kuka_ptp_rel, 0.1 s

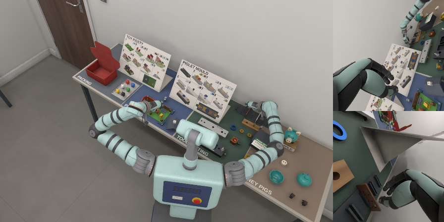R joints 70 71 -42 62 130 -65 -58, 694 -398 73, 41 -7 -91, 43 90 12, 13, tips 12 26 105, 18 52 105, 3 53 105. L joints 70 86 9 134 132 -98 49, 399 200 333, 42 -5 -91, -58 76 -31, 14, tips 13 -26 105, 18 -52 105, 3 -52 105. Torso joints 134. Base. Camera -431 66 1420, 60 6 -80, 13 -99 2

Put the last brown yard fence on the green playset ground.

R: PTP_REL {A1 0.04, A2 -0.61, A3 0.06, A4 -0.88, A5 -0.09, A6 -0.01, A7 -0.59}
R: GRIP(14.2)
L: PTP_REL {A1 -0.01, A2 0.04, A3 0.07, A4 0.02, A5 0.06, A6 0.00, A7 0.02}
